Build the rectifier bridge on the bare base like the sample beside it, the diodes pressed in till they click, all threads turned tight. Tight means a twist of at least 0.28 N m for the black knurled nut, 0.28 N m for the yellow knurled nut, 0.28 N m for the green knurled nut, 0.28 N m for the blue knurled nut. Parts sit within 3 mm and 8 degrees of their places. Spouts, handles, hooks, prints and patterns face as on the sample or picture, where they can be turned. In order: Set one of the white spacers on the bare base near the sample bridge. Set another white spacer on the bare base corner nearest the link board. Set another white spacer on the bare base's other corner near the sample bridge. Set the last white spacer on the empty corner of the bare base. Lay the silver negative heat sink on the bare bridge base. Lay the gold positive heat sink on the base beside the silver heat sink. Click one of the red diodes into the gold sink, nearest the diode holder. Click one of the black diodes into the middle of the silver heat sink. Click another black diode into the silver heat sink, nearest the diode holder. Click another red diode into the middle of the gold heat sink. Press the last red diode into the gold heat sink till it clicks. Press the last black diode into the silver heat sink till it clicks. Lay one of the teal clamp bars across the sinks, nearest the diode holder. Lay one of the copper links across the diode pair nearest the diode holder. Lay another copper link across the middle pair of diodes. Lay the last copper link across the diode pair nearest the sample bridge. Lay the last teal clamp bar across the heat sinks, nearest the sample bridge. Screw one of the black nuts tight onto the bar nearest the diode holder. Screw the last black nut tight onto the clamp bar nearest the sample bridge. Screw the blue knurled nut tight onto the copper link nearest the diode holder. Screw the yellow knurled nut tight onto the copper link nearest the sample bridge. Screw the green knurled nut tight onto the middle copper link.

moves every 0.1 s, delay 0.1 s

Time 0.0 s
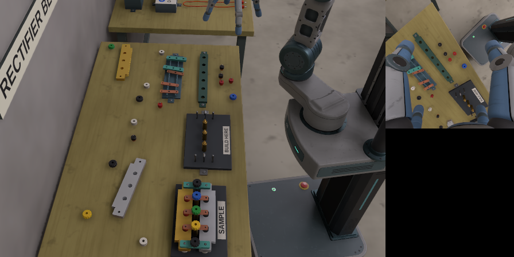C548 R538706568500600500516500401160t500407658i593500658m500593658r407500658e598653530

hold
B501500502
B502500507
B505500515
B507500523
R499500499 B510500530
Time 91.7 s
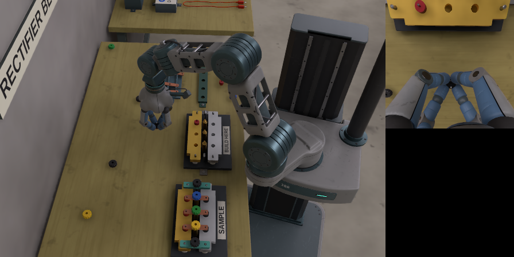C548 R480757487499600500427500431013t500488658i516500657m500519658r485500657e533659449

R550498500
R550499499
R550500499
R549500499
R546500499
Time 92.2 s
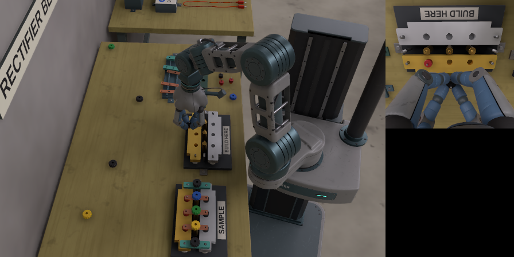C548 R507756487499600500427500432013t500488658i516500657m500519658r485500657e549654440

R541501499
R531504500
R520507501
R509511500
R503514500
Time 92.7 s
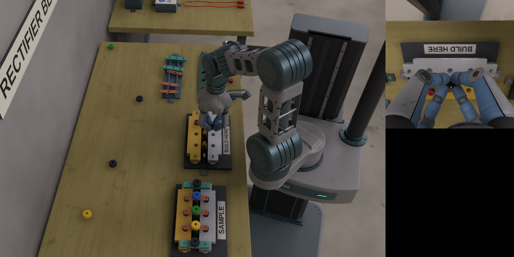C548 R521759487500600500427500432013t500488658i516500657m500519658r485500657e554653437

R500512500
R500509500
hold
R500501500
hold
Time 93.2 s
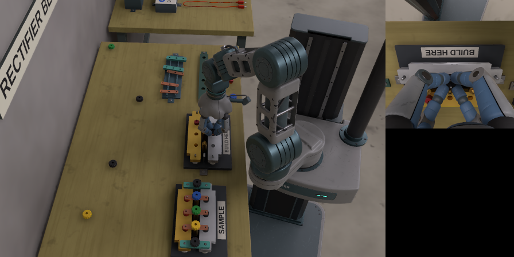C548 R522763487500600500427500432013t500488658i516500657m500519658r485500657e553654439

hold
R501502501t500514492i481501489m500478488r519501489
R501504501t500515491i479501487m500476486r521501487
R501504501i478501487m500475486r521501487
R500504501t500515492i479501488r521501488
R500504500i479501487r521501487
R500504500i479501487r521501487
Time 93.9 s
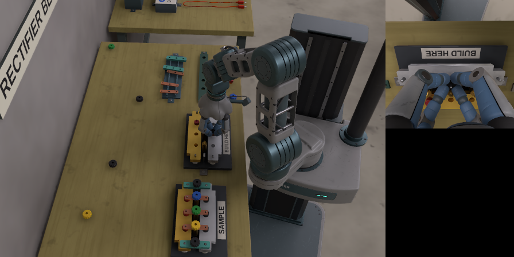C548 R522765487500600500427500432012t500488657i515500657m500519658r485500657e552654440

R500505500
R500507500i479501488r521501488
R500505499i479501488r520501488
R500503499t500516491m500476487
hold
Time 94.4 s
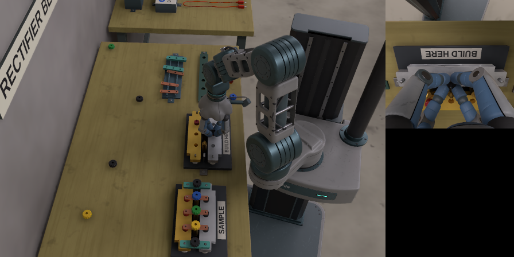C548 R522766487500600500427500432012t500488657i515500657m500519657r485500657e552654440

hold
Rt500508496i489500494m500487494r511500494
R500502500t500499500i501500500m500499500r500500501
R500501500t500498500i502500500m500502500r498500500
R500499499t500496500i504500500m500504500r496500500
R500496499t500491500i506500500m500506500r493500500
R499492498i506500500m500506499r493500500
R499491499t500495500i502500500m500501500r497500500
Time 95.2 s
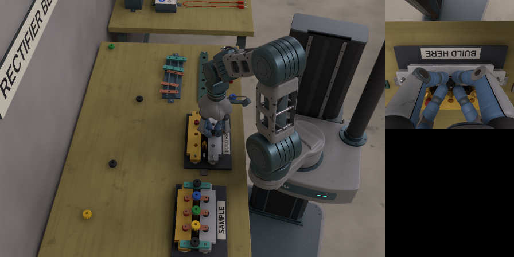C548 R522765487500600500427500432025t500481658i521500657m500524658r479500657e552654439

R500492500m500497500
hold
R500499500
hold
hold
Rt500505500i496500501m500494500r504500501
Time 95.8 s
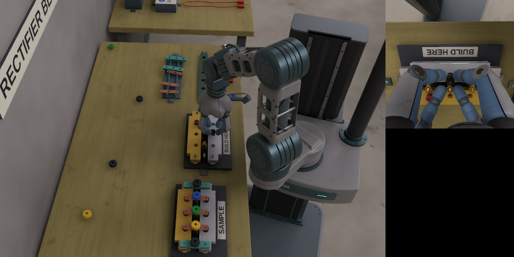C548 R522762487500600500427500432026t500478658i522500657m500522658r478500657e553653438

hold
Rt500505500i495500500m500494500r505500500
Rt500506500i494500500m500494500r506500500
Rt500505500i494500500m500494500r506500500
Rt500506500i494500500m500494500r505500500
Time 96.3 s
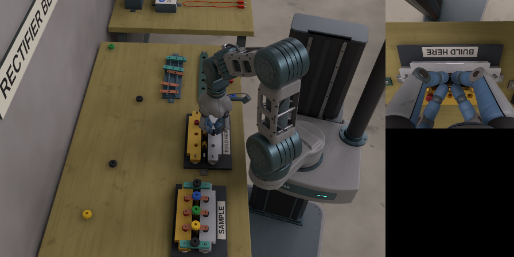C548 R522762487500600500427500432008t500486658i515500658m500514658r485500658e553653438

Rt500506500i494500500m500494500r506500500
Rt500506500i494500500m500494500r506500500
Rt500506499i493500499m500494499r507500499
R499501500t500505498i494500497m500494497r505500497
R499502499499500501500t500513493i482500490m500482490r517500490
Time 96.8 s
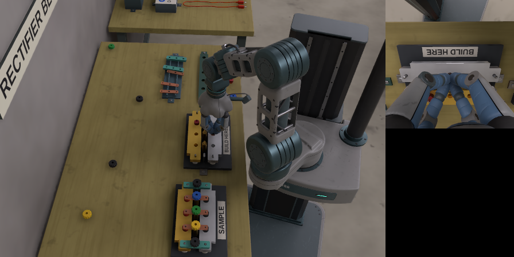C548 R522762486500600500427500432002t500490659i512500660m500511660r488500659e553653438

R500503499t500520488i472500481m500472481r528500482
R501504500500500500500t500523485i466500476m500466476r533500477
R501506500i473500481r527500481
R500510500t500518489i479500486m500474483r520500487
R499513501t500514492i483500490m500479487r514500491
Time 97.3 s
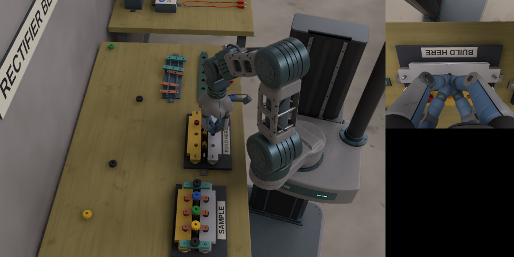C548 R522763486500600500427499432000t500492658i505500656m500509659r496500655e553653438

R497515501t500511495i489500494m500484491r508500496
R496517501t500507497i494500497m500489494r503500499
R500515500r504500499
R500516499
R500516499
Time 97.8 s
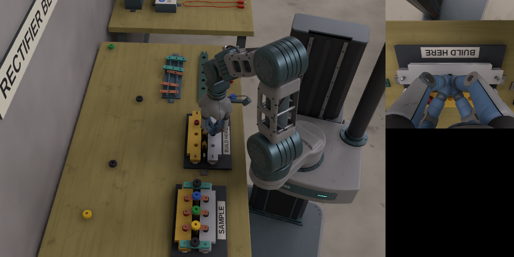C548 R522764487499600500427499432000t500493658i506500656m500508658r496500655e552654439

Ri493500497
hold
R500515499
R500511499
R500506499
R500502499
R500498500t500508496
R500494500t500508496i494500497m500489495r504500498
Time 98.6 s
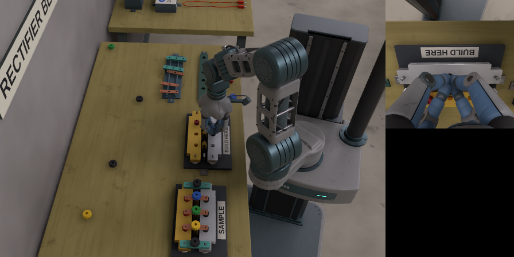C548 R522763486500600500427499432001t500490659i506500657m500510659r495500656e553654439

R500489500t500507496i495500498m500490495r503500499
R500485500i496500498m500490495r502500499
R500484500t500508496i496500498m500490495r502500499
R500490500t500508496i496500498m500490495r502500499
Rr502500499
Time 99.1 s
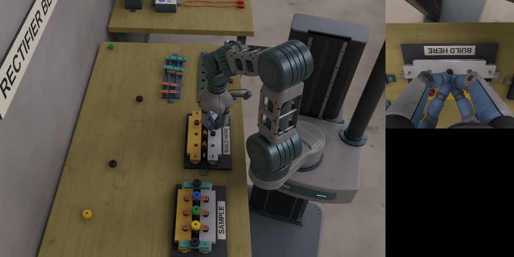C548 R522757486500600500427500432006t500488660i509500658m500513661r493500657e555653435

R500500500i496500498
Rm500491495r501500499
R500500501t500508497m500491496r501500500
R501501507500501500500t500500498i504500500m500499498r494500501
R502502516t500485499i517500500m500513498r481500501
R504503529500502500500t500480498i525500499m500521497r473500500
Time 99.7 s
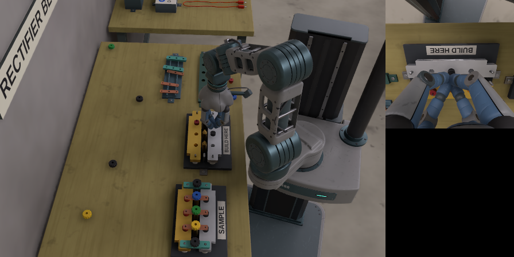C548 R522757490500600500426499432012t500484659i513500658m500515660r487500657e554653437

R505503540500504500500t500480498i522500499m500520498r477500500
R506504548500504500500t500489499r487500500
R506504552500504500500t500496499i506500500
R507504553501504500500
R507505553501504500500
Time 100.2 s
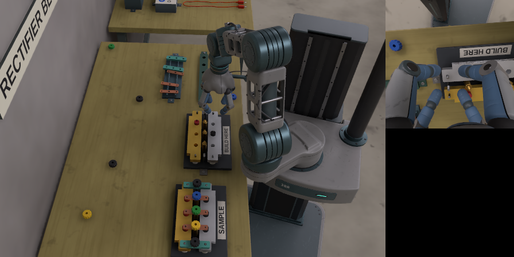C548 R525759515500600499422499438051t500465658i535500657m500535658r465500658e545656457

R507505553501504500500
R507504553501504500500
R507504552501504500500
R507504552501504500500
R507505553501504500500
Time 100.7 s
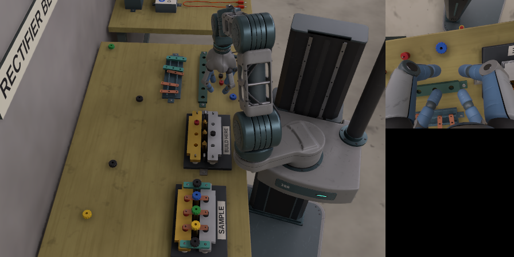C548 R529761544500600499417500444051t500465658i535500657m500535658r465500658e541662481

R507505553501504500500
R506505553501504501500
R506506552501504501500
R507508549501504500500
R506510544500504500500
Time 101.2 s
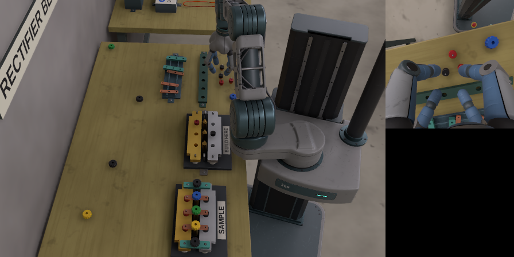C548 R533764572500600499413500450051t500465658i535500657m500535658r465500658e540672506

R504510533501503500500e501518527
R502508521e500515516
R500504509501501500500e500506506
hold
hold
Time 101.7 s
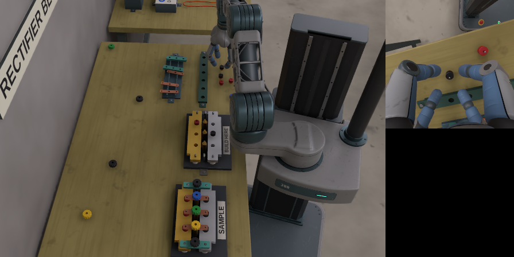C548 R534768583500600500412500453051t500465658i535500657m500535658r465500658e541678515

hold
hold
hold
R501507500t500505500i495500500m500494500r505500500
R500513499500500501500
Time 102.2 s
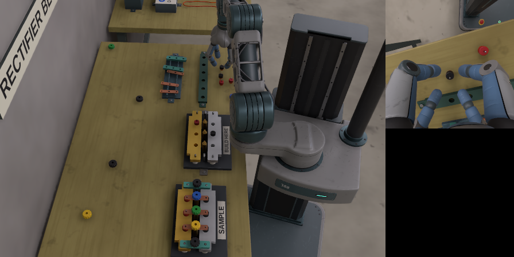C548 R534769582500600500412500453049t500466658i534500658m500534658r466500658e541678515

R500515500t500505500i495500500r505500500
R500512500t500505500i495500500m500494500r505500500
R500508500t500505500i495500500m500494500r505500500
R500505499t500505500i495500500m500494500r505500500
Rt500505500i495500500m500494500r505500500
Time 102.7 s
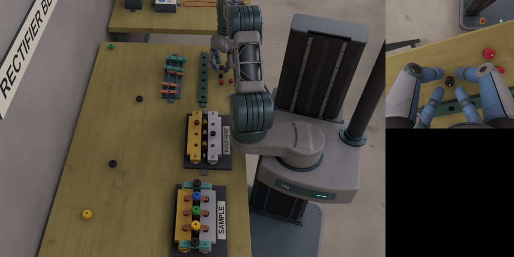C548 R534775582499600500412499453032t500474658i526500658m500525658r474500658e541680517

R500501500t500505500i495500500m500494500r505500500
Rt500505500i495500500m500494500r505500500
Rt500505500i495500500m500494500r505500500
Rt500505500i495500500m500494500r505500500
Rt500505500i495500500m500494500r505500500
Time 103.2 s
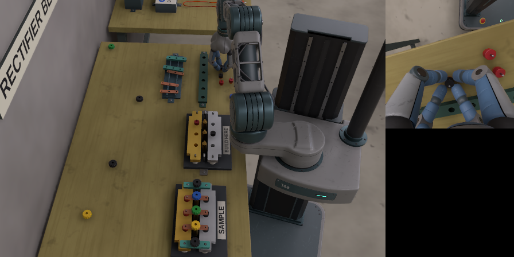C548 R534775582499600500412499453016t500482658i519500658m500517658r481500658e541680517

Rt500501500i495500500m500499500r505500500
Ri495500500r501500500
Rt500504498i497500498m500494497r503500498
R500500500t500508497i493500496m500488495r509500496
R500496500t500510495i489500493m500484492r514500493
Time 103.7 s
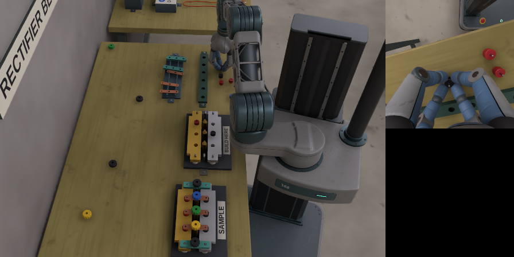C548 R534775582499600500412499453014t500483658i516500658m500516658r483500658e541680517

R500490499t500508496i491500495m500487494r511500495
R499483493500499500500
R498478484500498500500
R496473471500497500500i491500496
R494471460500496500500
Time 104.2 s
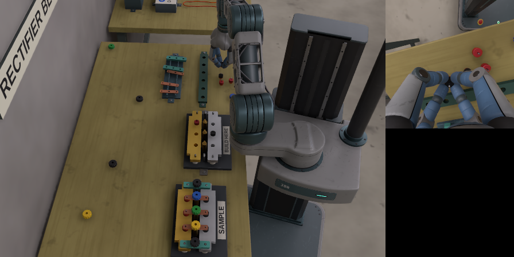C548 R533765576499600500413500451013t500484658i516500657m500515658r484500658e541674508

R493475452499496500500t500509496i490500495m500486493r512500494
R493482448499496499500i488500494m500484492r513500493
R493489447499495499500t500510495i487500493r514500492
R492494447499495500500
R493498447499495500500r514500493
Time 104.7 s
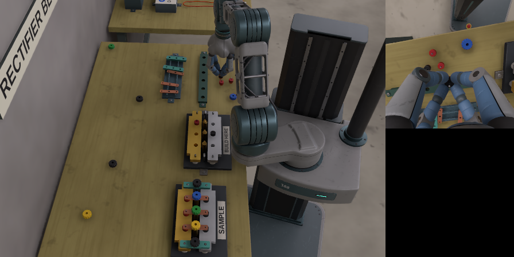C548 R529757548499600500417500444012t500484657i515500657m500515658r484500657e541662483

R493500447499495500500
R492500447500496500500
R492500448500496499500
R493500447499495499500
R493501448499495500500
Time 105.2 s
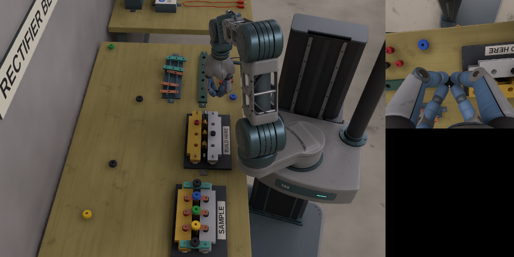C548 R525757520500600501423500437012t500484657i515500657m500515658r484500657e545656459

R493503451499496500500
R494506456499496500500
R495510467499496500500
R497513480
R499513491
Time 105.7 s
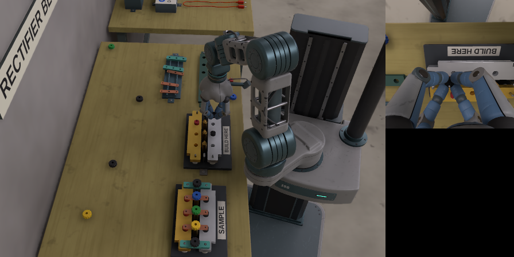C548 R522761499499600500427500432012t500484657i515500657m500515658r484500657e549655446

R500510497
hold
R500501500
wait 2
R499502501t500514493i482500490m500477487r520500489
R499503501t500515492i479500488m500475485r522500487
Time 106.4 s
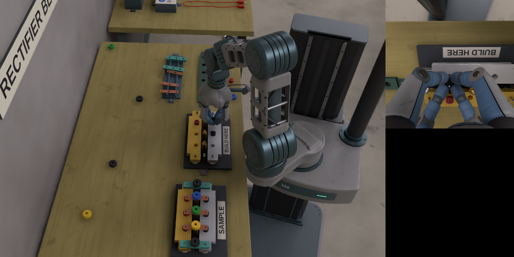C548 R522764498499600500427499432012t500484657i515500657m500515658r484500657e548655447

R499504500
R500504500r522500487
R500504500t500515492
R500504500
R500505500
